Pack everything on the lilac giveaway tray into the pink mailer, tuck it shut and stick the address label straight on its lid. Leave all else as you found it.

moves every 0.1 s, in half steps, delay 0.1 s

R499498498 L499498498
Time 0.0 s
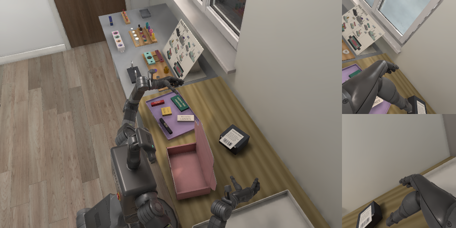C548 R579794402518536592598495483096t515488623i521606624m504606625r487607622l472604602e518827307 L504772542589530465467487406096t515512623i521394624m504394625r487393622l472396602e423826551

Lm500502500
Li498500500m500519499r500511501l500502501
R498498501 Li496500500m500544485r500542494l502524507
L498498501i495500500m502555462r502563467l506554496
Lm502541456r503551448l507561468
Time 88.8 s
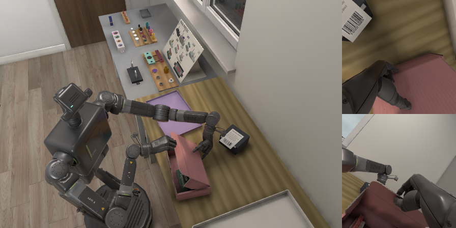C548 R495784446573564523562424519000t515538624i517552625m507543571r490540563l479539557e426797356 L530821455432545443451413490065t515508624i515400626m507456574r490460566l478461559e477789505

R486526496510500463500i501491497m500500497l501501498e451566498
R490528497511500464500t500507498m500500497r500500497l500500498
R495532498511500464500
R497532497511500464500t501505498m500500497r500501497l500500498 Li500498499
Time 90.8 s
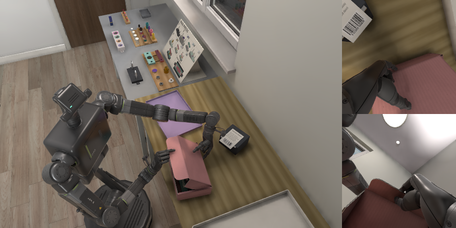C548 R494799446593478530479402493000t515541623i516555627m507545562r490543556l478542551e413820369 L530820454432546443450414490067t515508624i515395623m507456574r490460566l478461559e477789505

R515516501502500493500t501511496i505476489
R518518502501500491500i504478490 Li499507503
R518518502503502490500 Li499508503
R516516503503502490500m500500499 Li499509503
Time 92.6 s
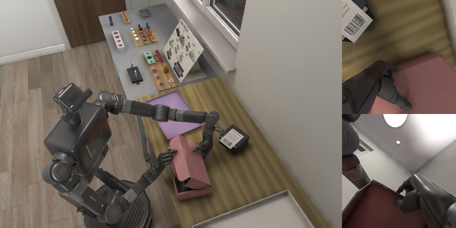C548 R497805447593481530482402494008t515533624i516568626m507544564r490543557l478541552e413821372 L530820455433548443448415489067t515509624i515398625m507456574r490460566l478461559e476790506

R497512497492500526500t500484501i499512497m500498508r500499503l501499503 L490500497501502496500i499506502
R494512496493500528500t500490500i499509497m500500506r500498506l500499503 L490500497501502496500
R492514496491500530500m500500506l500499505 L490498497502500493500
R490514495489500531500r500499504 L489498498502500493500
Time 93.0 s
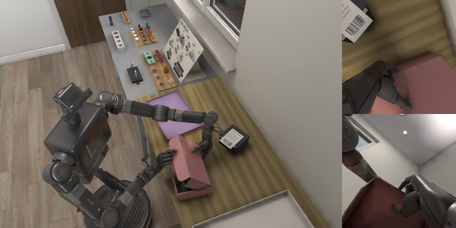C548 R496808447595500530500400500030t515518625i514583623m507543572r490541563l478539556e408822366 L529821454435551444445417489066t515509624i514400625m507456574r490460566l478461559e475792508

R490514495489500531500i500497501m499501504r500500502 L489498498501500491500i500504501
R488516496490500533500i501493502m499501504 L489498498501500491500i500503501
R490518495489500536500i501489502m500500501r500500501 L490500497502500489500i500503501
R488518496488500538500i501487501 L490502497502500489500
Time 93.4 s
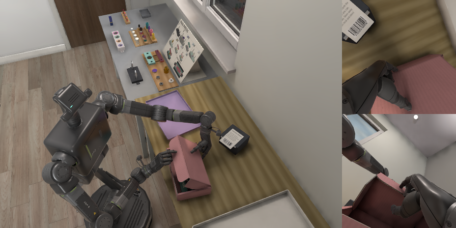C548 R494812446593522530521403507033t515517624i514586624m506544576r490541565l478539559e403823362 L528821454439557444439422487067t515509624i515399625m507456574r490460566l478461559e473796510

R490516495488500540500i501486501 L489502498504500486500i500503501
R490516497488500540500i501487500m500500499e506488481 L489502498503500484500
R492516496486500541500i501488500e523476480 L488502496503500484500
R493516498487500542500e535468478 L488504496503500484500
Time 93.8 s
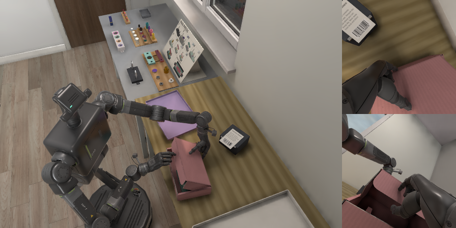C548 R491815445584547527545412514027t515517624i515574625m506544574r490540566l478539559e403822359 L527822454446564446431429486067t515509624i515398625m507456574r490460566l478461559e471799513

R493516498487500542500i501495500 L489504498503500484500
R493514498488500538500 L487504498503500484500i500503501
R495510498489500525500i500502500 L489502498502500489500
Ri499505501
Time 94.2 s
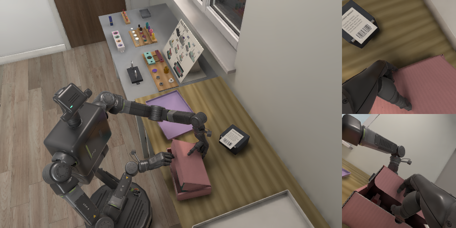C548 R489818445571567523564426520023t515517624i516567625m506544574r490540566l478539559e409816356 L526823454453571447424437484067t515509624i515398625m507456574r490460566l478461559e468802516

Ri499507501
Ri499508501
Ri499509501
Ri499510501 Li500502500
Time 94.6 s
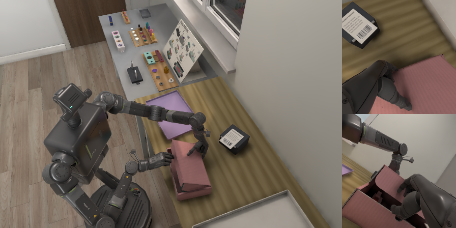C548 R489819445570568522565427521025t515517624i516570625m506544574r490540566l478539559e409816356 L526823454453571447424437484067t515509624i515398625m507456574r490460566l478461559e468802516

Ri499510501
Ri499510501 Lt499499500
Ri499510501
Ri499509500
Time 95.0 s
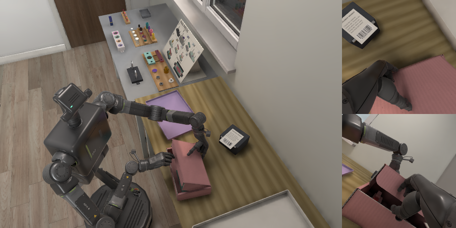C548 R489819445570568522565427521027t515517624i515574626m506544574r490540566l478539559e409816356 L526823454453571447424437484068t516510624i515400625m507456574r490460566l478461559e468802516

Ri499509500 Li500499499
Ri499509500 Lt498497501i500499499
Li500498499
R499506498 L490502497502502493500t498498500i500496498
R495520498 L486504496502502487500i500494498
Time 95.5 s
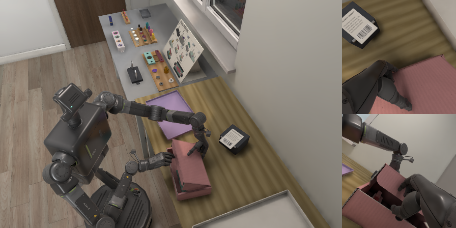C548 R489819445570568522565427521028t515517624i515576625m506544574r490540566l478539559e409816356 L526823454454571447423438484068t516510624i515399625m507456574r490460566l478461559e468802517

R495530498i499508500 L484506495505500484500i500494497
R495532498 L486508496504500482500t497499500i500494497
R492532496 L488508496504500482500i500495497e486510522
R490532495 L489510498504500482500i500496498
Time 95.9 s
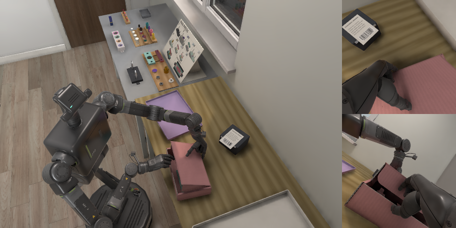C548 R487826445570568522565427521029t515517624i515579625m506544574r490540566l478539559e405819357 L525824453462577449417447483068t515509624i515396624m507456574r490460566l478461559e466805520

R490528495500500500500i500504500 L489508498504500482500t498500499i500499499
R490526495i500503501e488506496 L489508498504500482500
R490518497i500502501 L489506498503500484500i500499500
R490508497i500501501 L490506497504502486500t498497500
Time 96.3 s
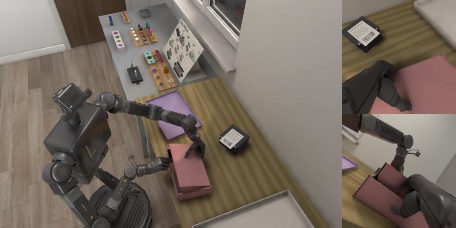C548 R485831444570568523564427522029t515517624i515579626m506544574r490540566l478539559e402821356 L524825453471582451411457482068t515510623i515397625m507456574r490460566l478461559e463807523

R486498496i499501500 L493506498502502489500t498496501
R481490494 L496506499502500489500
R477478493i499503500 L498506501
R474466492i500503500 L500506500502500493500
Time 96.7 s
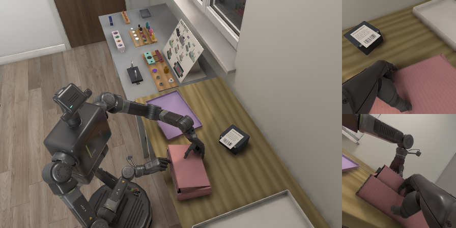C548 R482829443570568522565427521029t515517624i514579626m506544574r490540566l478539559e400821355 L523826453476584452409463481069t516510623i515396624m507456574r490460566l478461559e462808524

R477450495i500499500 L500506500502500495500
R484438495i500497500e519480487 L498504501502500495500t497495501
R490450497i500497500
hold
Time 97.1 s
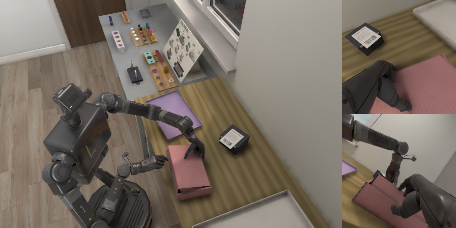C548 R478819443570568523565427521028t515517624i514577626m506544574r490540566l478539559e402818352 L524826453478585452408465481069t516510623i515396624m507456574r490460566l478461559e461808525

hold
R498498501
hold
R505494496 Lt497497500i500499499
R524480490 Li500498499
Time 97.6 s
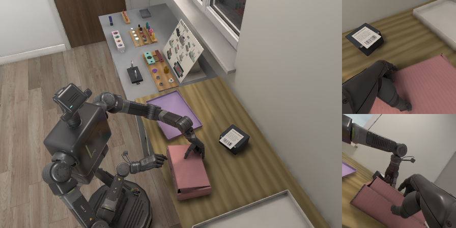C548 R478819443570568522565427521028t515517624i515577626m506544574r490540566l478539559e403818352 L524826453478585452408465481069t515510623i515396624m507456574r490460566l478461559e461808525

R545464483
R564450476e544456487 L500504500i500499500
R576448476e551450487 Lt497497501
R582460480e547456496
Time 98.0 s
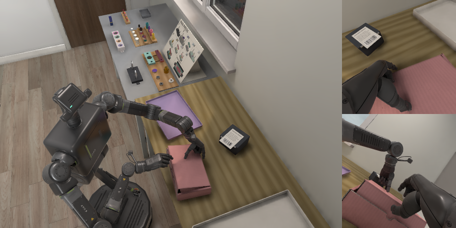C548 R490811439570568522565427521028t515517624i515577626m506544574r490540566l478539559e410810350 L524826453478585452408465481070t515510623i515394624m507456574r490460566l478461559e461808525

R573484490e537474509
R548510498e517496511 L497500499t498497500
R519530500e498514511
R498542501e482524508 L497500499
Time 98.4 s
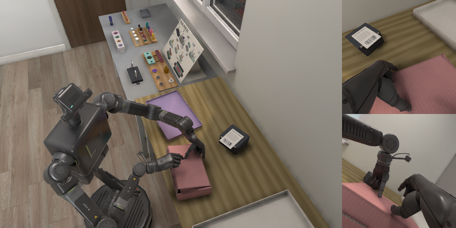C548 R501812438570568522565427521028t515517624i515577626m506544574r490540566l478539559e415808352 L524826453478585452408465481070t514510623i515394624m507456574r490460566l478461559e462808525

R489542499e477524506 L501490502
R489538498e480520505 L508464504t501503501
R493530498 L511438513
R495522498t501496500 L502424537t502504500
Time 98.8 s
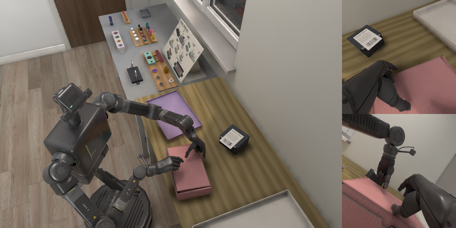C548 R500819437570568522565427521025t515520624i515577626m506544574r490540566l478539559e411812353 L526821454478585453408466481070t514511623i515394624m507456574r490460566l478461559e464806524

R496518499 L492430558
R496518499t501495500 L485446562
R496518499t500494501 L486468545
Rt500494501 L491484522500500500500
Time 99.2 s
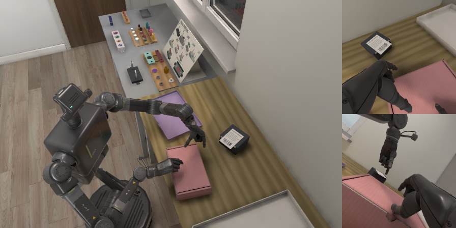C548 R500823437570568522565427521026t515520624i515577626m506544574r490540566l478539559e409814353 L524810465478585453408466481072t515513623i515394624m507456574r490460566l478461559e463802531

Rt500494501
Rt500493501
Rt500492501
hold
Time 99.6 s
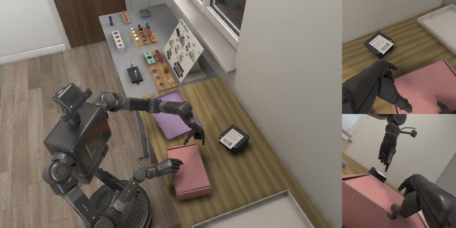C548 R500823437570568522565427521026t516520624i515577626m506544574r490540566l478539559e409814353 L524810466478585452408466481072t515512623i515394624m507456574r490460566l478461559e463801532

Rt500491500
hold
Rt499490500 L500498500
hold
Rt499490501
hold
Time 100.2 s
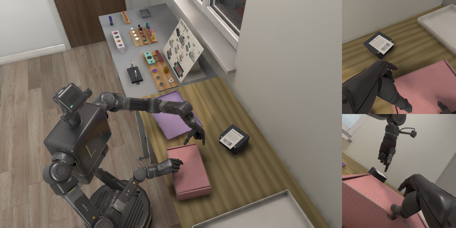C548 R500823437570568522565427521026t515519624i515577626m506544574r490540566l478539559e409814354 L524810466478585452408466481072t515512623i515394624m507456574r490460566l478461559e463801532

Rt499489501
R497500499t499494501i500496500 L497496499t500498501i500501501
R499480496t499502500i500493499 L506478500t500493502i500507502
R502454493501500502500t499503500 L520456502t500489501i500511501
R509444484501496510500t500505500 L528456501506496492500t500488501i500512501
R515458476500492523500t500501500i500499500e543420460 L532474500513490483500t500489500i500508499
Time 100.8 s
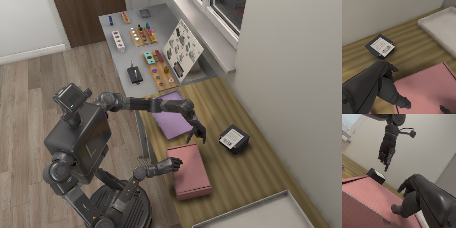C548 R501817436568570523566428521021t515521624i515571625m506544574r490540566l478539559e412810351 L528804467480586453408468480055t515502625i515407626m507456574r490460566l478461559e466798530

R521474468499490534500t501505499i501494499m500500499r500500499l501500499 L533496497517486475500t500490500i500509500
R523480467498488537500t500501500i500501500m500500501r500499500l501500500 L532508495518486473500t500489500i500511500
R515486476499490528500t501508499i501494499m500500499r500500499l501500499 L520510497514490480500t500489500i500512500
R504490488t500500501i500502501m500500501r500500501l500500501 Lt500490500i500510500
